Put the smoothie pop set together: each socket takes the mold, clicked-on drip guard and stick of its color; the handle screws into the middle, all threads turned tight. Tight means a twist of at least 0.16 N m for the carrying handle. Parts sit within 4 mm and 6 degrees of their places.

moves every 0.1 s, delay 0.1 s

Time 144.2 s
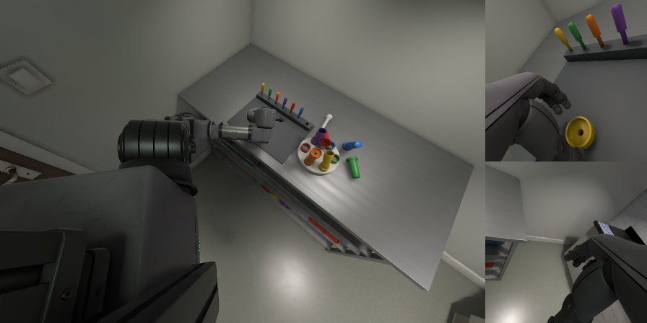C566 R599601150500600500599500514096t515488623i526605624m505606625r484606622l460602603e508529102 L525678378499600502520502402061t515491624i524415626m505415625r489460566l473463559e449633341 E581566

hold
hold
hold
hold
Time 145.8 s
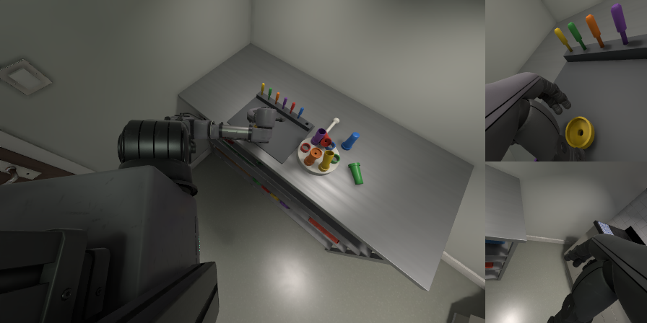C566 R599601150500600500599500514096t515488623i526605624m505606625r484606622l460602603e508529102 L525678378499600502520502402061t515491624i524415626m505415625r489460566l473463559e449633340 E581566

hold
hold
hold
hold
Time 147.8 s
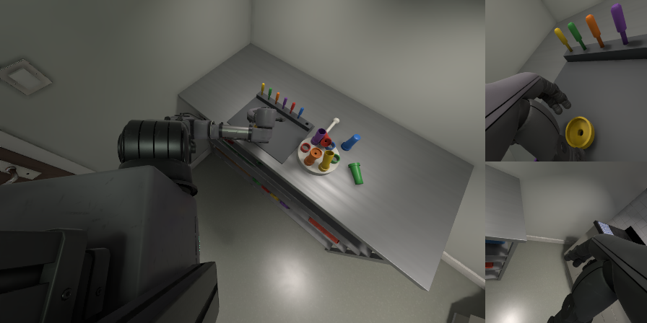C566 R599601150500600500599500514096t515488623i526605624m505606625r484606622l460602603e508529102 L525678378499600502520502402061t515491624i524415626m505415625r489460566l473463559e449633340 E581566

L500509501499500499500
L501512501
L500514501499500499500t500498500i500501500m500502500
L500512500t500495500i500504500m500505500
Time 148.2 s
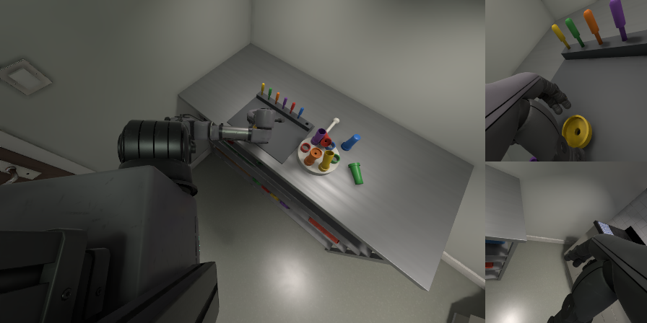C566 R599601150500600500599500514096t515488623i526605624m505606625r484606622l460602603e508529102 L526682378500600501520501402061t515491624i524415626m505415625r489460566l473463559e449635338 E581566

L500509500499500500500t500495500
Lt500495500i500504500m500505500
Lt500496500i500505500m500505500
Lt500496500i500505500m500505500
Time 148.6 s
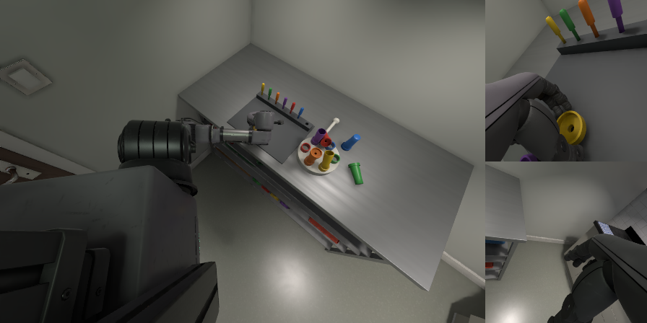C566 R599601150500600500599500514096t515488623i526605624m505606625r484606622l460602603e508529102 L526686378500600500520500402051t515486624i524420626m505420625r489460566l473463559e450636337 E581566

L500500500t500496500i500505500m500505500
Lt500496500i499506500m500505500
Lt500501500i499506500m500505500
Lt500498500i500502500m500501500
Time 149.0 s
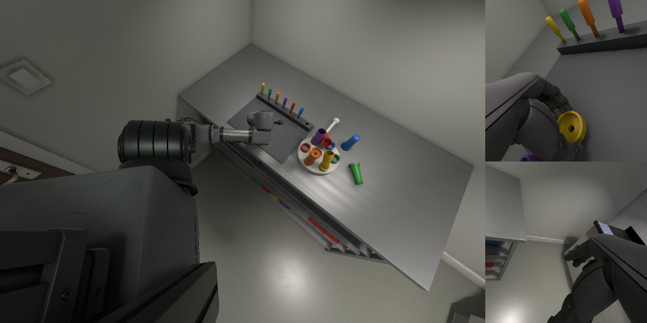C566 R599601150500600500599500514096t515488623i526605624m505606625r484606622l460602603e508529102 L526686378500600500520500402043t515484625i523426626m505426626r489460566l473463559e450636337 E581566

Lt501492499i500502499m500501499r500500499l500500499
Lt501486498i500503499m500502499r500500497l500500497
Li500505499m500504499
L500499500i499507499m500506499r500500497
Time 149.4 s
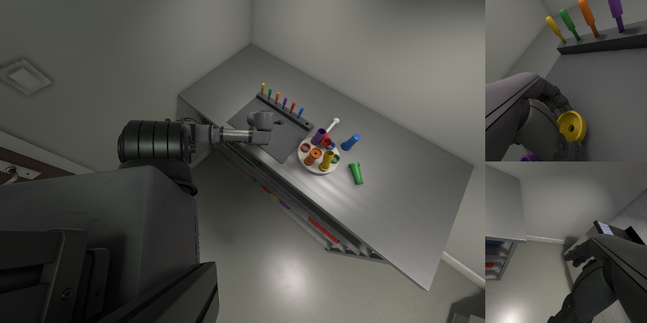C566 R599601150500600500599500514096t515488623i526605624m505606625r484606622l460602603e508529102 L526686378500600500520500402041t515482624i523425626m505425625r489459563l473463557e450636337 E581566

L504494497t501491499r500500497l500500498
L509488492i500506499m500505499l500500498
L521485481500501500500t501492499r500500497l500500498
L531484472m500504499l500499498
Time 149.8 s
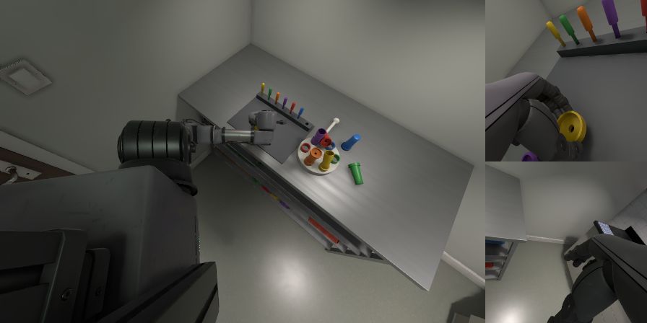C566 R599601150500600500599500514096t515488623i526605624m505606625r484606622l460602603e508529102 L530681374500600500520500402041t515483624i523426626m505426625r489459560l473463555e454640334 E581566

L537484467500502500500t500492499i500505499r500499497l500499498
L538483467i500504499
L539483466500503500500m500503499r500499499l500499499
L539483465500503500500t501493499r500499500
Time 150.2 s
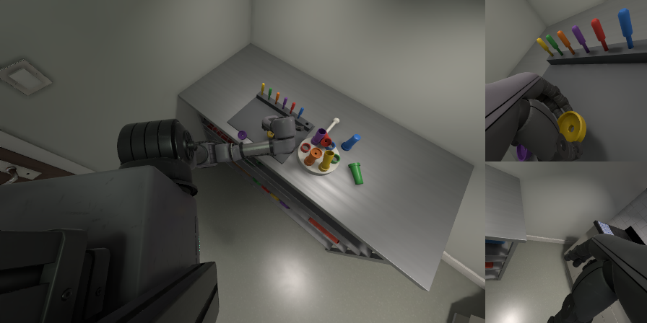C566 R599601150500600500599500514096t515488623i526605624m505606625r484606622l460602603e508529103 L547674360500600500517500401041t515483624i523426625m505426625r488458557l473462553e475651315 E581566

L537484466500502500500
L539484465500503500500
L539484466500503500500
L538484467500503500500
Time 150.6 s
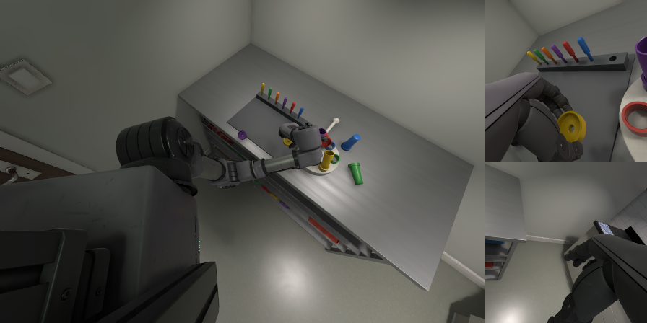C566 R599601150500600500599500514096t515488623i526605624m505606625r484606622l460602603e508529103 L563667344500600500513500401042t515483624i523426625m505426625r488458557l473461552e495651297 E581566

L538483467500503500500
L539483465500503500500
L538484466
L538484466500502499500
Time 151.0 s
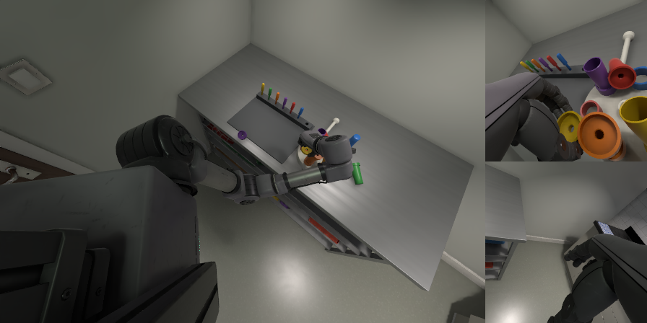C566 R599601150500600500599500514096t515488623i526605624m505606625r484606622l460602603e508529103 L579659330499600500509500400042t514482624i523426625m505425625r488458557l473461552e511644282 E581566

L540482465500503499500
L539482466500503499500
L540484467499503499500t503497500i500503500m500503500
L538486467499503500500
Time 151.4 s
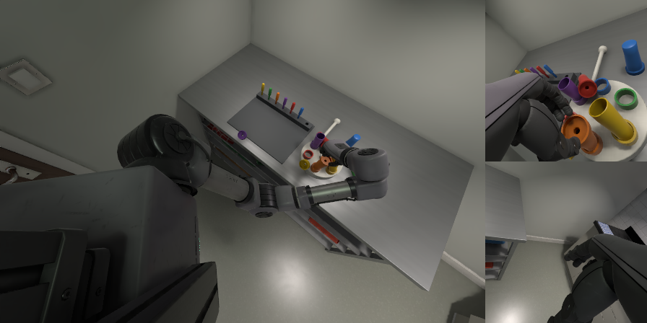C566 R599601150500600500599500514096t515488623i526605624m505606625r484606622l460602603e508529102 L597652314500600500504500400031t515476623i523430625m505430625r488458557l473461552e524634272 E581566

L523491479t500503501i500498501m500499501r500501503l500500502
L508497493t500500501i500500501m500501501r500502509l500501507
Lt500498501i500503501m500504501
Lt500496500i500505500m500505500l500501505
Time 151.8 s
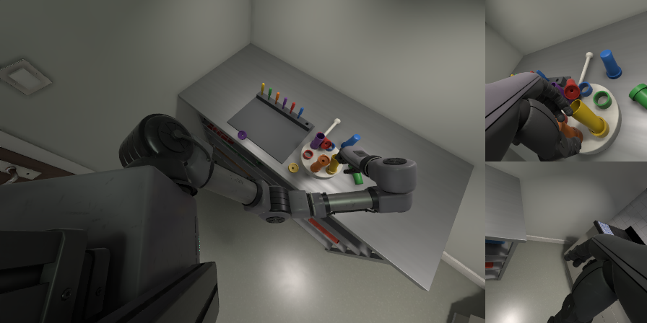C566 R599601150500600500599500514096t515488623i526605624m505606625r484606622l460602603e508529102 L603649309499600500503500400029t515476624i522431626m505432626r489460565l473462558e529629270 E581566

L500500500t500495500i499506500m500506500
Lt500495500i499506500m500506500
Li499506500m500506500
Lt500496500i499506500m500506500
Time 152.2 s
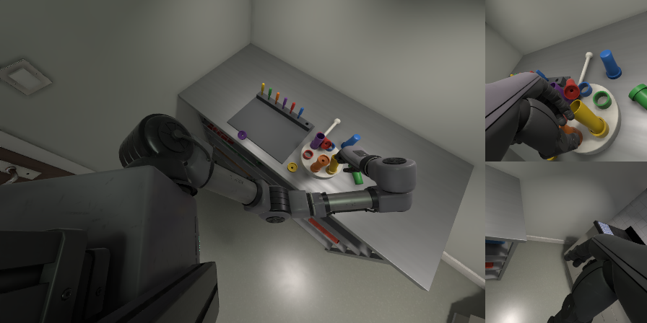C566 R599601150500600500599500514096t515488623i526605624m505606625r484606622l460602603e508529102 L603649309500600500503500400016t515470624i522439626m505439626r489460566l473462560e529629270 E581566

Lt500496500i499507500m500506500
Lt500495500i499507500m500506500
Lt500495500i499507499m500506499
Lt500495500m500505499
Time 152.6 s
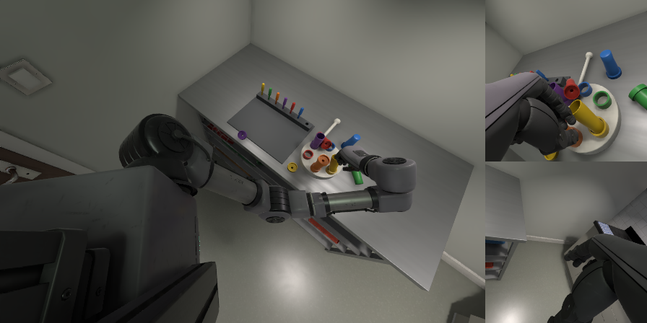C566 R599601150500600500599500514096t515488623i526605624m505606625r484606622l460602603e508529102 L603649309500600500503500400003t515465625i521447626m505446626r489460566l473462560e529629270 E581566

L499501502500501500500t499500500i501494500m500495500
L495503509500504500500t500505500i501489500m500490500
L490505517500508500500t500509500i501486500m500487500
L486508526500513500500t500511500i501488500m500488500
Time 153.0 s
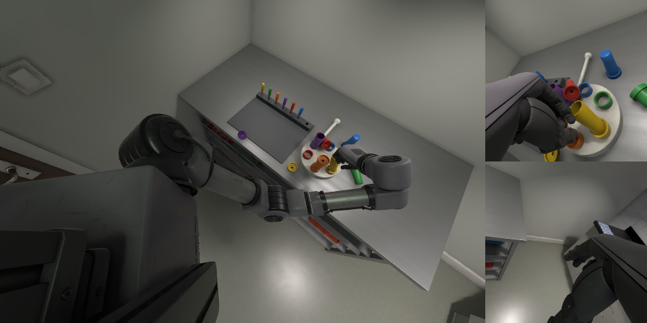C566 R599601150500600500599500514096t515488623i526605624m505606625r484606622l460602603e508529102 L601651313500600500497500400013t515468625i522439625m505439625r489460566l473462560e526632271 E581566

L484511529500516500500t500511500i501488500m500488500
L482512529501518500500t500511500i501489500m500489500
L481512525501519500500t500511500i501489500m500489500
L477512520500519500500t500512500i501489500m500489500
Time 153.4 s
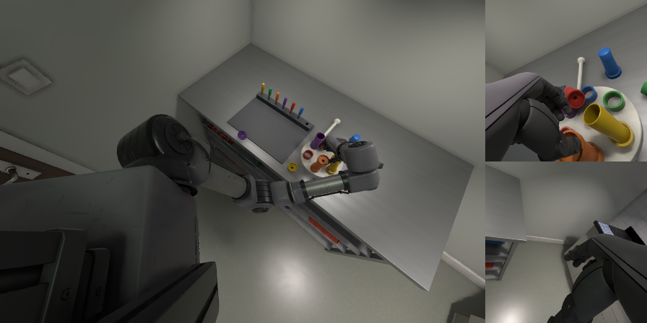C566 R599601150500600500599500514096t515488623i526605624m505606625r484606622l460602603e508529102 L594655324500600500474500403038t515479625i523426625m505426625r489460566l473462560e518639278 E581566

L475512513500518500500t500511500i501490500m500490500
L473512506500518500500
L471513499500519500500
L467517494500519501500t495504500
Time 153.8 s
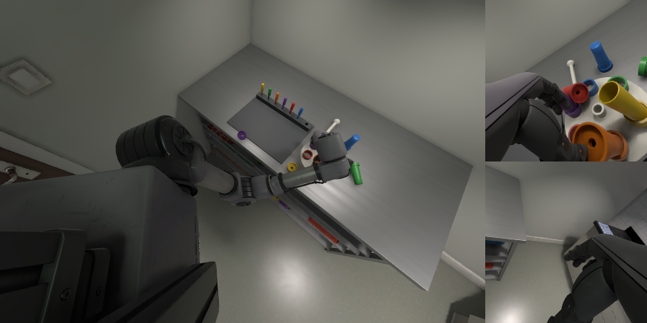C566 R600601150500600500599500514096t515488623i526605624m505606625r484606622l460602603e508529102 L583659328501600500445500416060t522490624i524415625m505415625r489460566l473462560e501650285 E581566

L466522491501519501500t492504500
L467528490501520502500t490504500
L469537489501519502500t489504500
L500500499500500499500t491497500
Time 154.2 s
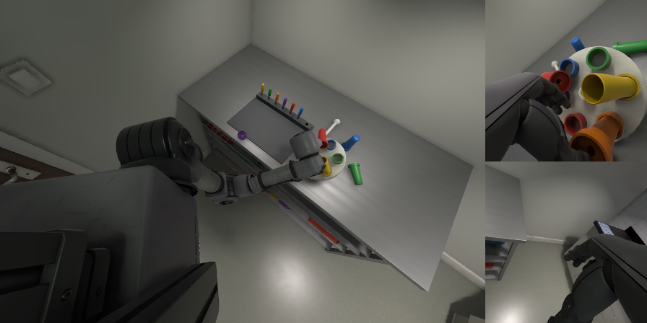C566 R599601150500600500599500514096t515488623i526605624m505606625r484606622l460602603e508529102 L573663326500600498429498429069t514499624i524415625m505415625r489460566l473462560e489654287 E581566

Lt496494500
Lt497497500
hold
L497509499t498505501
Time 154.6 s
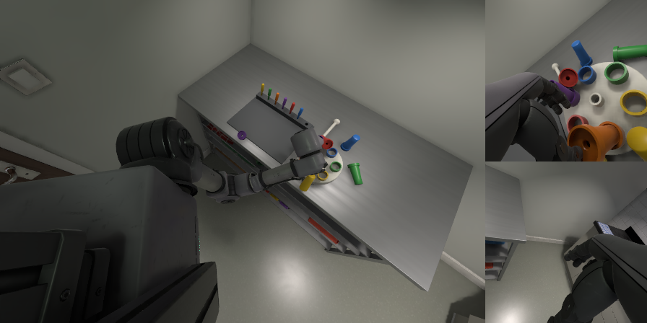C566 R600601150500600500599500514096t515488623i526605624m505606625r484606622l460602603e508529102 L574659326501600497429499430057t513487624i524415625m505415625r489460566l473462560e491653287 E581566

Lt498507501
L497508499t498508501
L497507498t498509500
Lt498510500
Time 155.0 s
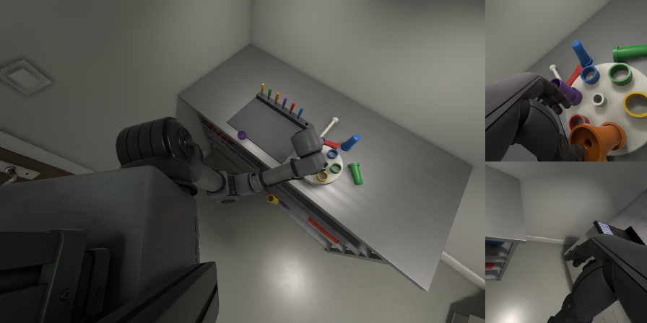C566 R600601150500600500599500514096t515488623i526605624m505606625r484606622l460602603e508529102 L574659326501600497429499430057t515487625i524415625m505415625r489460566l473462560e491653287 E581566

L498506499t497511500
L498505500t496511499
L499504500t495511499
Lt494512499
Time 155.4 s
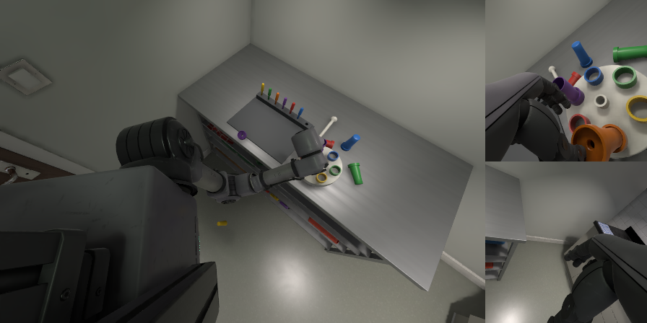C566 R600601150500600500599500514096t515488623i526605624m505606625r484606622l460602603e508529102 L575659326501600498429499429059t517489625i524415625m505415625r489460566l473462560e491653287 E581566

L499503499t494512499
Lt494513499
L498503499
Lt495513499
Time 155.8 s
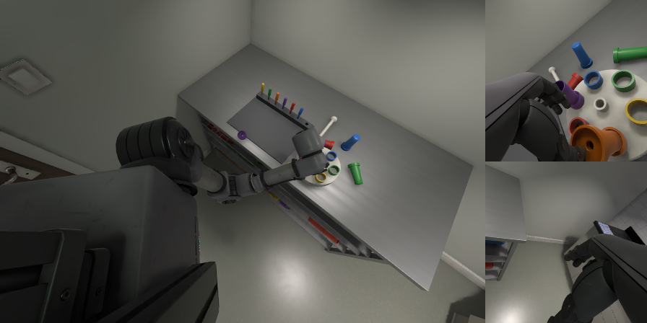C566 R600601150500600500599500514096t515488623i526605624m505606625r484606622l460602603e508529102 L575659326501600498429500429060t515490625i524415625m505415625r489460566l473462560e492653287 E581566

hold
Lt495513498
hold
hold
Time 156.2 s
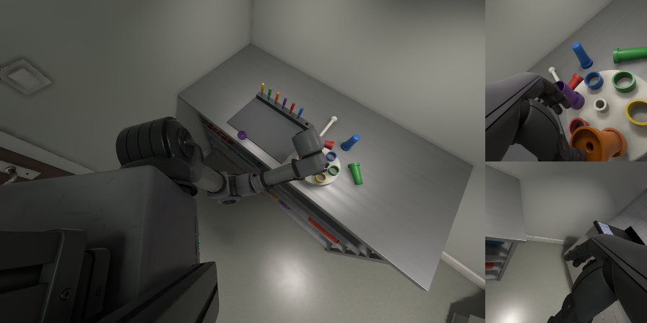C566 R600601150500600500599500514096t515488623i526605624m505606625r484606622l460602603e508529102 L575659326502600498429500429063t515493624i524415625m505415625r489460566l473462560e492653287 E581566

hold
Lt495510499
hold
Lt495509499
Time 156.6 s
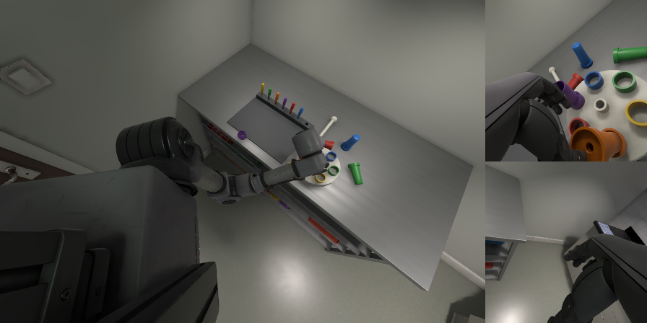C566 R600601150500600500599500514096t515488623i526605624m505606625r484606622l460602603e508529102 L575659326502600498429500429064t515494624i524415625m505415625r489460566l473462560e492653287 E581566

hold
Lt495508498
hold
L498503500t495507498
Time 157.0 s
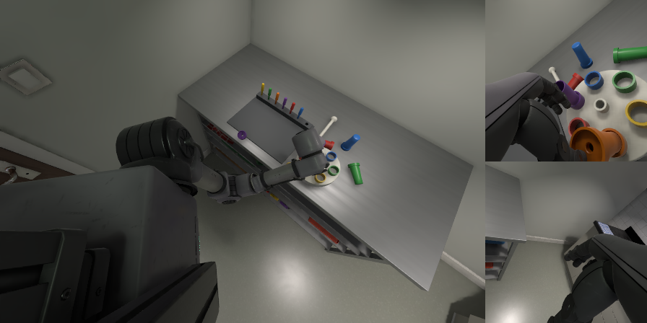C566 R599601150500600500599500514096t515488623i526605624m505606625r484606622l460602603e508529102 L575659326501600498429500429064t515494624i524415625m505415625r489460566l473462560e492653287 E581566

Lt495506499
Lt495505499
Lt495503499
Lt495502499
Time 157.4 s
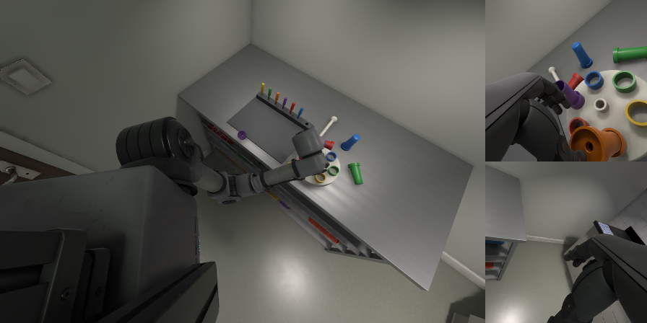C566 R600601150500600500599500514096t515488623i526605624m505606625r484606622l460602603e508529102 L575659326501600498429500429064t515494623i524415625m505415625r489460566l473462560e492653287 E581566

Lt495502499
hold
Lt495503500
hold
